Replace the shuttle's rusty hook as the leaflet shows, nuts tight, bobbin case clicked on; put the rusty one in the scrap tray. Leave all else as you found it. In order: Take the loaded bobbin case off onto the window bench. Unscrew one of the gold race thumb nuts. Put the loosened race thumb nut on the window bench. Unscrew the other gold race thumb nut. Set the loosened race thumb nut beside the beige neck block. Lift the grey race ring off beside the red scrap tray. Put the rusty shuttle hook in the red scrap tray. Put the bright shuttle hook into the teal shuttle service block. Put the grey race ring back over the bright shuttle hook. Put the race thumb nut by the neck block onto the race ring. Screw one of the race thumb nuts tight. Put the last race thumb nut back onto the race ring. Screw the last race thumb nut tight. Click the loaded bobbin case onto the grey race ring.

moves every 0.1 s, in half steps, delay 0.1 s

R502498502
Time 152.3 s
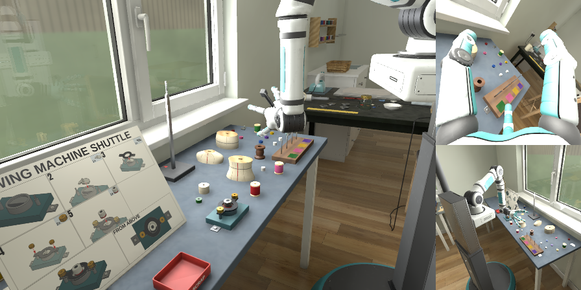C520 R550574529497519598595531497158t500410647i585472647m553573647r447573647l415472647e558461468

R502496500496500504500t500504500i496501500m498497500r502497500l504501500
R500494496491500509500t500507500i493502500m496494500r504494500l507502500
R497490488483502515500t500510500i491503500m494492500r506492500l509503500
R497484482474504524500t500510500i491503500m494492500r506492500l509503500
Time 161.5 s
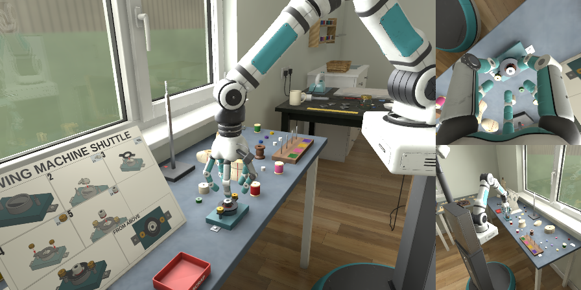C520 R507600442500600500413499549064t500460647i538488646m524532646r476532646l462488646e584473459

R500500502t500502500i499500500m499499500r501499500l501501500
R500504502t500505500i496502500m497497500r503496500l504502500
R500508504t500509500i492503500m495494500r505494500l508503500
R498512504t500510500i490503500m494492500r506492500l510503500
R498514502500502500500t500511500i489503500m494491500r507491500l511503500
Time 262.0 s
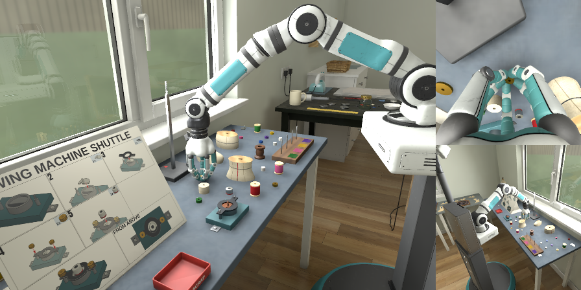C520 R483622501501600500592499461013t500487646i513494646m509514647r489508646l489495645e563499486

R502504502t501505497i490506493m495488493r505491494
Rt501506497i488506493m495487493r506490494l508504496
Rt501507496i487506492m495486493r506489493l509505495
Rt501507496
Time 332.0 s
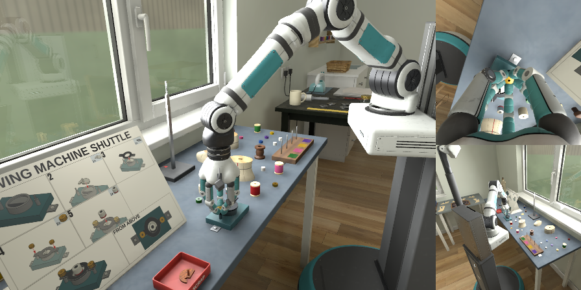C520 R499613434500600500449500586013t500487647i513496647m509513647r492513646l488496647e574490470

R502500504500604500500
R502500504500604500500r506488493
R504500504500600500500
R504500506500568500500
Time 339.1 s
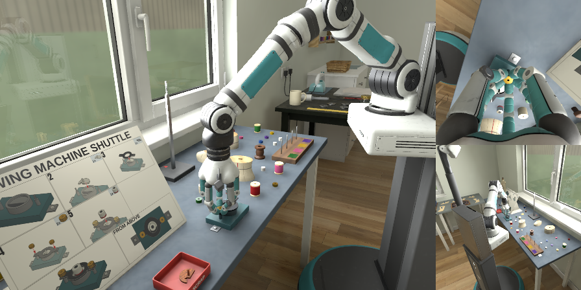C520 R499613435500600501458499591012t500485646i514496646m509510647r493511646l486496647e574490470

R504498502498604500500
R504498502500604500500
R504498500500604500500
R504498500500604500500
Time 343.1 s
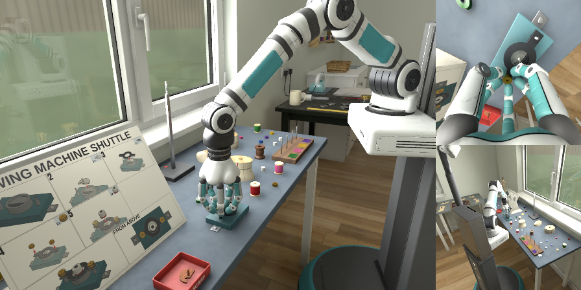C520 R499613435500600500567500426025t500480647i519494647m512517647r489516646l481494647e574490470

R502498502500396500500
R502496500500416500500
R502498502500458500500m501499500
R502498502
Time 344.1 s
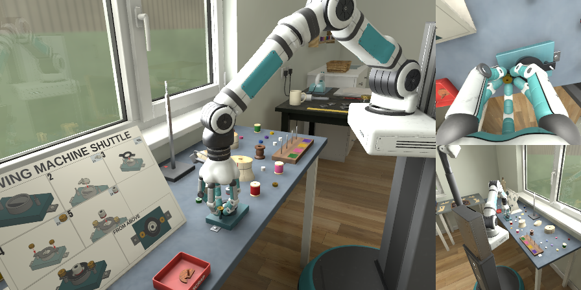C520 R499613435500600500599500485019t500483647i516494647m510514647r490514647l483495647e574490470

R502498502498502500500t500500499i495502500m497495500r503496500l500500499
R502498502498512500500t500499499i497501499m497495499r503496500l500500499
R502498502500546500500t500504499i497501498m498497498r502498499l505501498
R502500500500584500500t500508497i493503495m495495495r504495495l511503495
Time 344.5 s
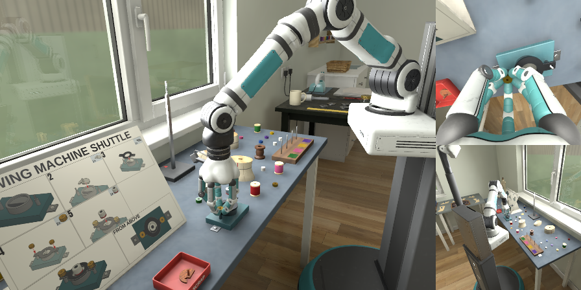C520 R499613435500600500598500481014t500483647i514495648m508511648r491512648l483495647e574490471

R502500500500602500500t500511495i489504493m492491492r506491492l515504492
R502498502500604500500t500511494i488504492m491490492r506490492l514504492
R502498502500604500500t500510495i488503494m492490493
R502496502500604500500l514503493
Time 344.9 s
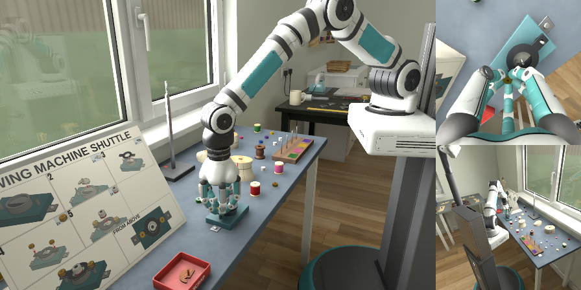C520 R499613435500600500562500422012t500485646i513496646m508511646r492511646l485496647e574490470

R502496502500604500500
R502498502500604500500
R502498502500604500500
R502498502500604500500
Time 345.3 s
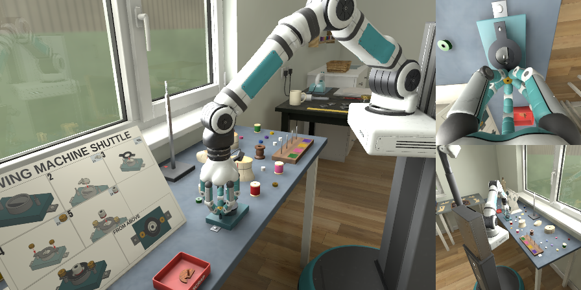C520 R499613435500600500488500401012t500486646i513497646m508511647r492512646l485496647e574490470

R502498502500604500500
R502498504500604500500
R504498504498604500500t500508496i488502493m491490492r507489493
R504498504498604500500
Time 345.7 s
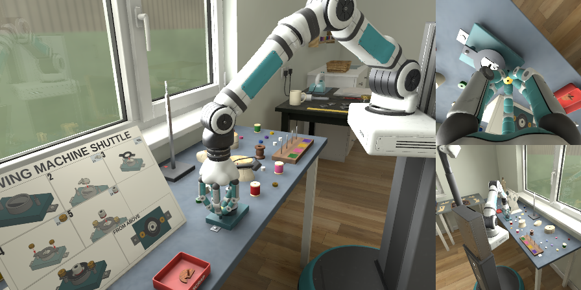C520 R499613434500600501421500439012t500486646i513497647m508511647r492512646l485496647e574490470

R504498504500604498500
R504498504500604498500m490490493r506489494l516495493
R504498504500606500500
R506498504500606500500
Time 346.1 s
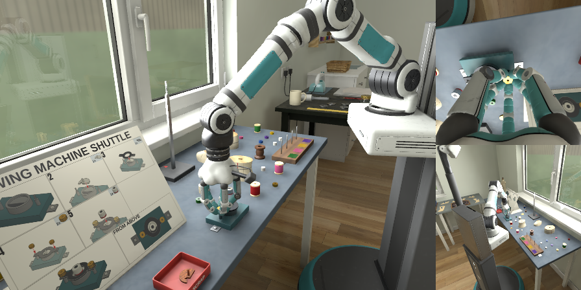C520 R499613434500600500401500514012t500486647i513496647m508511647r492511646l486500646e574490470

R506498502500604500500t500509495m490491492l514495494
R506498502500604500500
R506498502500604500500
R506498502500604500500r507491494l514494494
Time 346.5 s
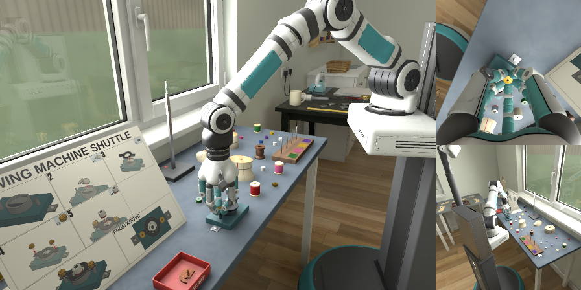C520 R499613435500600500441500581012t500485647i513496647m507511647r492510646l486498647e574490470

R506498502498604500500
R506498500498604500500
R506498500500604498500
R504498500500604498500m491492493r507493494l514495493
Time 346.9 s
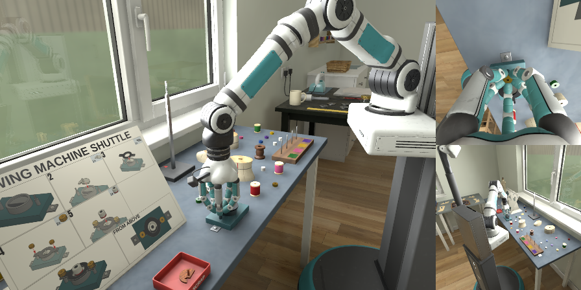C520 R499613435500600500516500599012t500485647i513496647m507511646r492510646l486497647e574490471

R504498500500602500500
R504496500500572500500
R504496500500530500500
Ri486501492m492492494l514497493
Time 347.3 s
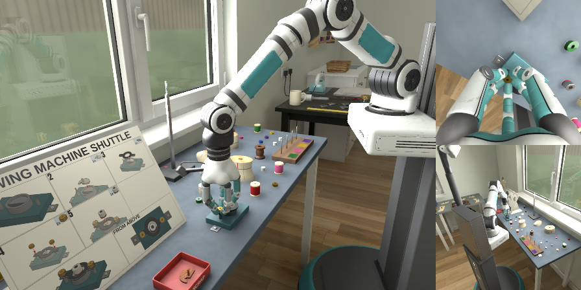C520 R499613435500600500575500566012t500484647i514497647m507511646r492510646l486496647e574490470

hold
Ri487501493m493493494r507495495l512500494
Rt500504498i494500497m497497498r503498498l506499498
Rt500499500i501500500m500501500r499500500l500499500
Rl500499500
R502498500500494500500t500499500m500501500r500501500l499499500
R502498500500464500500i500500499r500501500
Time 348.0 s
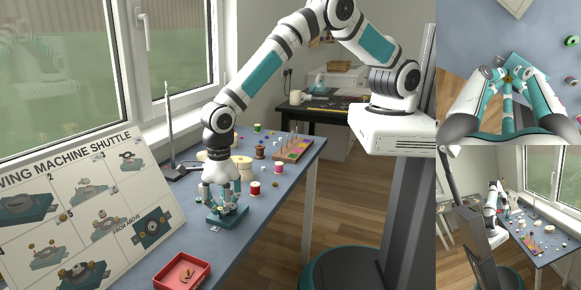C520 R499613435500600500577500564015t500483648i516496647m508512647r490511646l485496647e574490470

R502498500500424500500t500498499i501499499m501501499r499502499l498499499
R502498500500402500500t500495499i504497499m504504499r497504499l495498499
R502498500500396500500t500496499i504496499m505505499r498505500
R502498502498396500500t500499500m504504500r498504501l497499500
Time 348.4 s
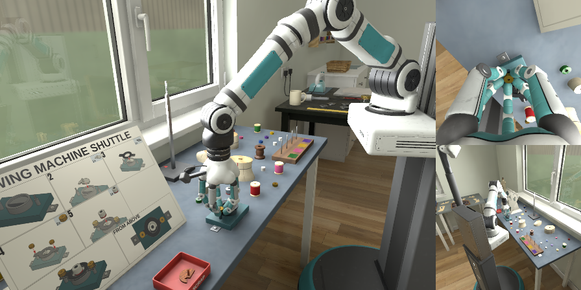C520 R499613435500600500529499596021t500479647i518495646m510514646r489513645l482494646e574490470

R502498502498396500500i501499500m502502501
R502496502500396502500i500500501
R502496502500396502500
R502498502500396500500
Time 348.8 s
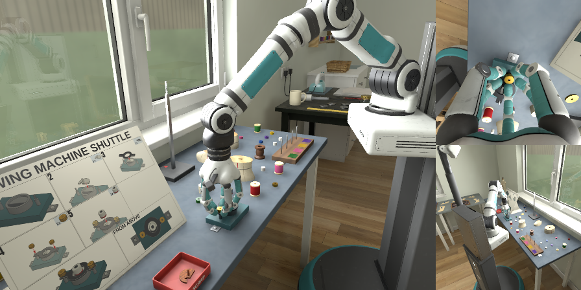C520 R499613435500600500452500588025t500479647i520493646m512517646r488516646l480494646e574490470

R500498502500396500500
R502498502500396500500
R502498502500396500500
R502498502500396500500
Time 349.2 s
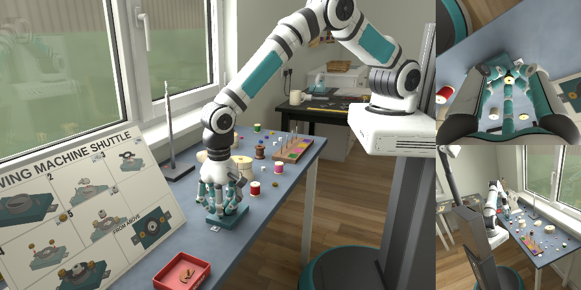C520 R499613435500600500404500527025t500479647i520493647m512517647r488516646l480494646e574490470

R502498502500396500500m500499500
R502498502500396500500
R502498502500396500500
R499498508500396502500
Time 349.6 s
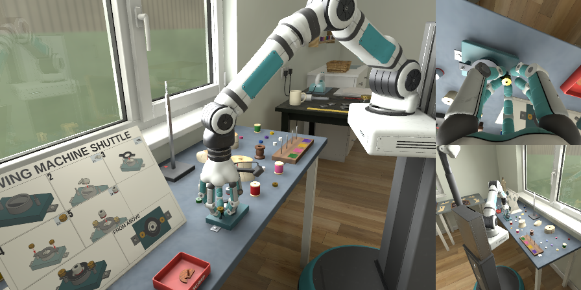C520 R500613433500600500413500451026t500479647i520493647m512517647r488516646l480493647e574490470

R498498506500396502500
R502498502500394500500
R504498500500394500500
R502498500500396502500
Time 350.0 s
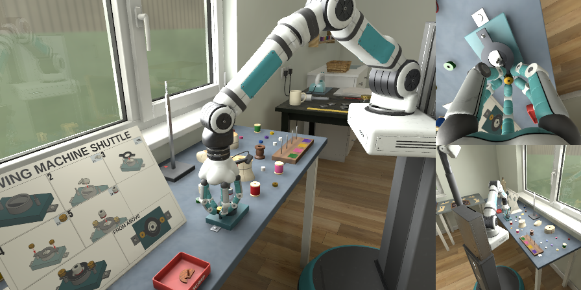C520 R499613435500600500474500403025t500480647i520493647m512516647r488516646l480494647e574490471

R502498502500396502500
R502498502500396500500
R502498502500396500500
R502498502500396502500
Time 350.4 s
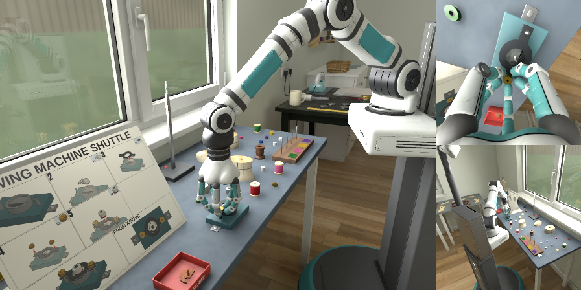C520 R499613435500600500559500420025t500480647i520494647m512516647r488516646l480494647e574490470

R502498502500396502500
R502498500500396500500
R502498500500416500500
R502498502500458500500
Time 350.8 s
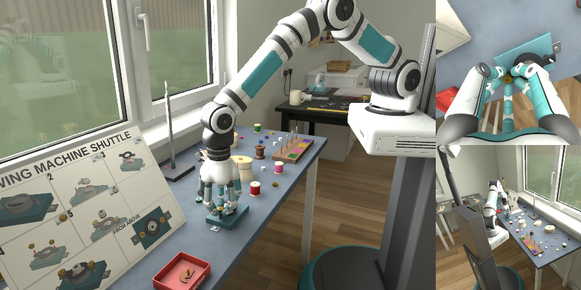C520 R499613435500600500598500480025t500480647i519494647m512516647r488516646l480494647e574490470

hold
hold
Rt500502500i499500500m499499500l501500500
Rt500505500i495501500m497496500r503497500l504501500
Rt500505500l505501500
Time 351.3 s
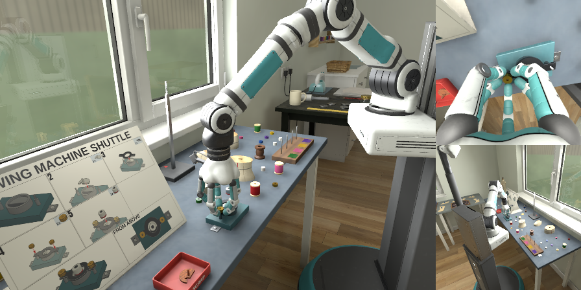C520 R499613435500600500599500485024t500481647i519494647m512516647r488516646l480494647e574490470

Rt500505500i495502500m497496500r503497500l505502500
R502498500500502500500t500501500i495502500m497496500r503496500l505502500
R502498500500512500500i495502500m497496500l500500499
R504498502500546500500t500499499i499500499m496496499r503496500l500500499
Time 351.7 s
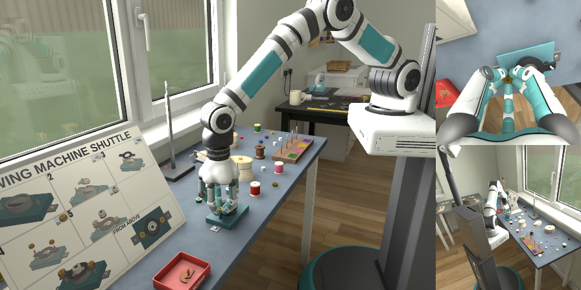C520 R499613435500600500599500483015t500484647i514495647m509512647r491513647l484495647e574490470

R504500502500584500500t500505498i496502497m497497497r502497498l506501497
R502500500500602500500t500509495i491504494m494493494r505493494l513504494
R502498502500604500500t500513494i486506492m491490492r508489491l518505491
R502498502500604500500i485505491m490488491r508488491
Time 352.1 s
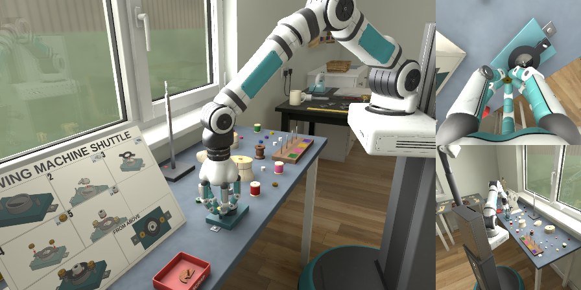C520 R499613435500600500570500428013t500485646i513496646m508510646r492512646l485495647e574490470

R502496502500604502500
R502496502500604500500i486503491
R502498502500604500500l517504490
R502498502500604500500i486503492
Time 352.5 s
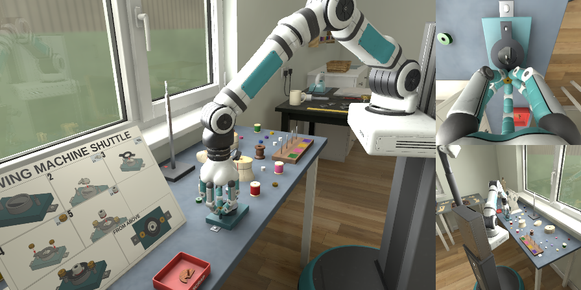C520 R499613435500600500498500400012t500486646i512497646m508510646r492512646l485496647e574490470

R502498502500604500500
R502498502498604500500
R504498502498604500500
R504498504500604500500
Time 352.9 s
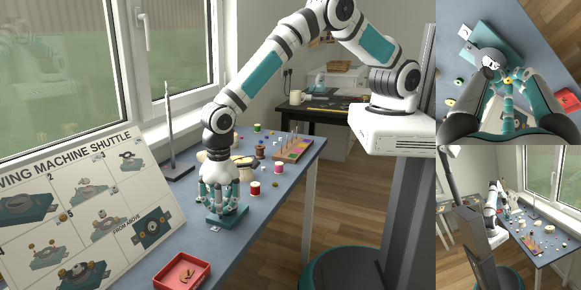C520 R499613434500600500427500431012t500486646i513497646m508510646r492512646l486496647e574490470

R504498504500604500500
R504498504500604500500i485503491m489488490r507487491l517500490
R504498504500604498500l517497491
R504496504500604498500
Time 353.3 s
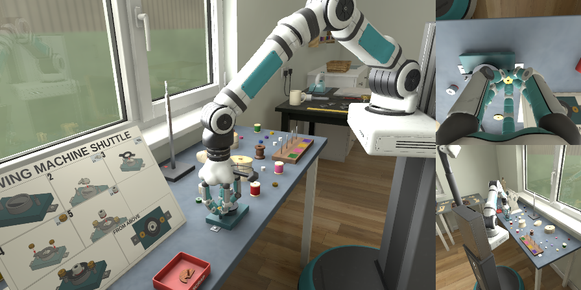C520 R499613434500600500400500504012t500486646i513497646m509510646r493512646l486499646e574490470

R504496504500606500500m488489490r507487492l517497492
R506496504500606500500
R506496502500604500500
R506498502500604500500t500511494m488489491l517497492
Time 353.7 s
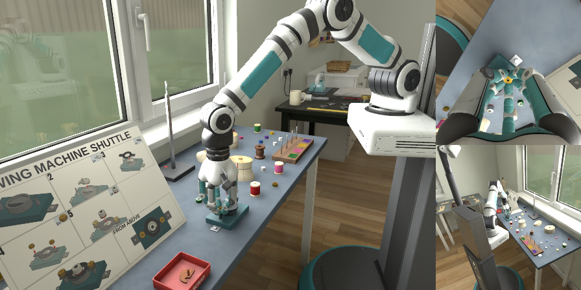C520 R499613435500600500433500574012t500486647i513496646m509510646r492511646l486498646e574490470

R506498502500604500500
R506496502500604500500i485504491l517496492
R504498502500604500500
R504498502500604500500
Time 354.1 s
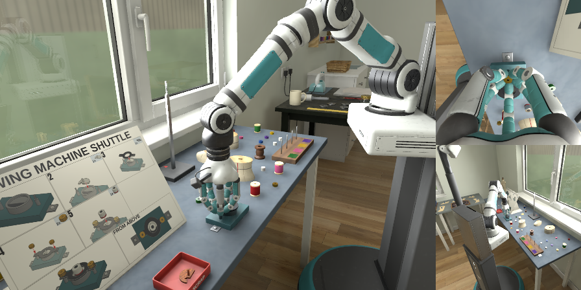C520 R499613435500600500506500600012t500485647i513496647m509510646r493511646l486498647e574490470

R504496502500606500500m487490491r506488493l517495491
R504496500500604500500
R504498500500572500500t500512493i486508491m486491491r503487493l516499491
R504496500500530500500i487511491r500486493l516501491
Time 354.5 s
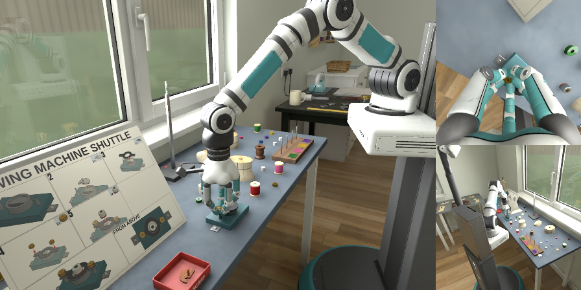C520 R499613435500600500573500569011t500485647i512492646m509509646r496512645l487494647e574490470

hold
Ri487512491r499485493l516500491
Rt500511494i487508492m490491492r502488493l515501492
Rt500505498i495505497m495496497r500494498l507500497
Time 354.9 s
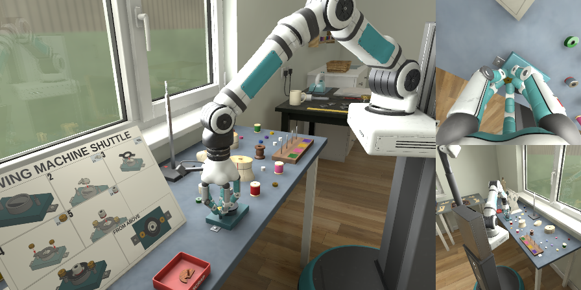C520 R499613435500600500577500564011t500485647i512493646m508510646r495512645l487495647e574490470

Rt500499500i500499500m501500500r501500500l500500501
Ri501500500r500501500l499500500
Rm500501500r499500500
R502498502t500500499i501501499r499500499l499499499
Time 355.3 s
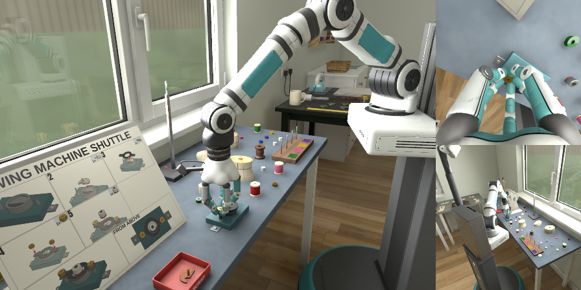C520 R499613435500600500577500563015t500483647i514491647m510511647r496514646l485495647e574490470

Rt500499499i501500499m500502499r498501499l498499499
Rt500495499i506500499m503506499r495504499l495498499
Rt500494500i507501500m503508500r494504501l495499500
R502494502t500496500m503505500
R502490502i503501501m501502501r496501502
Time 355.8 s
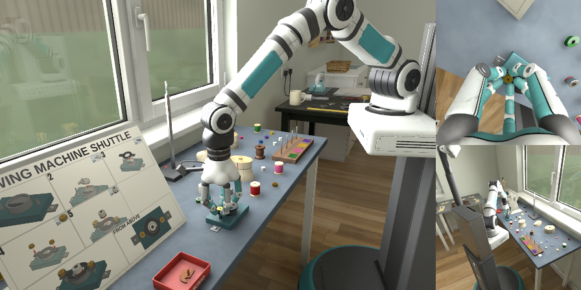C520 R499613435500600500577500564025t500478647i519492646m512516646r491517645l481493646e574490470

R502480502t500501500i501501500r498500501
R504470502498498500500i500501500
R511462509498484504500
R517460519499464510500
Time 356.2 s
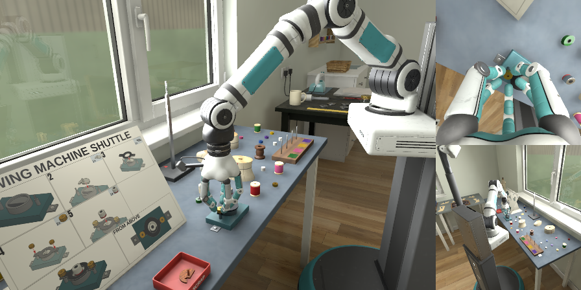C520 R499609435500600500577500564027t500478647i521493647m513517647r488518647l480493647e575488471

R528462530497440518500
R539470541498420524500
R543476547502414528500r499500500
R541480545506414530500
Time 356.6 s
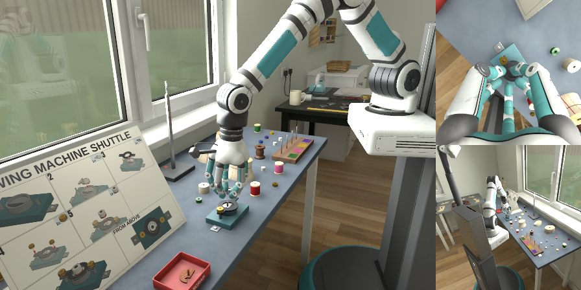C520 R506601442486599495534510593027t500479647i521493647m513517647r488518647l480493647e588472479

R541482543510416527500
R541486543516418525500
R539488543520418521500
R541492543523416514500
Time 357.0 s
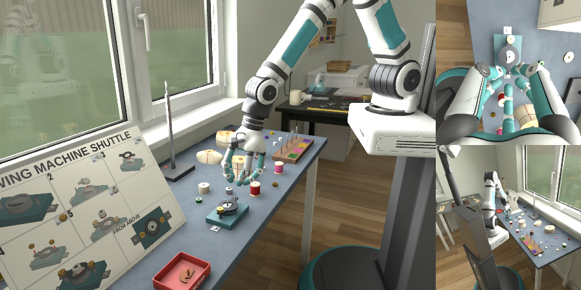C520 R513598450472595490478504597027t500479647i521493647m513517647r487518647l480493647e596465484

R541496545529414510500
R541498547530414506500
R541498547530414504500
R541500545528416502500
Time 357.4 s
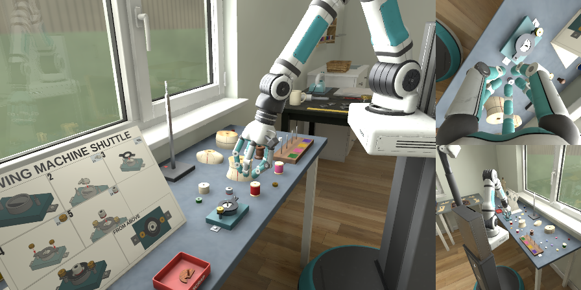C520 R522598460471595490424484563027t500479647i521493647m513517647r487518647l480493647e603461489

R541502543528416502500
R537506541526418498500
R535510540524422492500
R535512540521424490500
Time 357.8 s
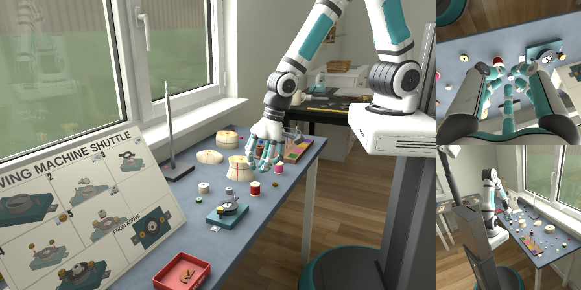C520 R530598469476597492403476501027t500479647i521493647m513517647r487518647l480493647e607458492

R535514540519422489500
R533516540517420487500
R535518540515416485500
R537518539513416483500
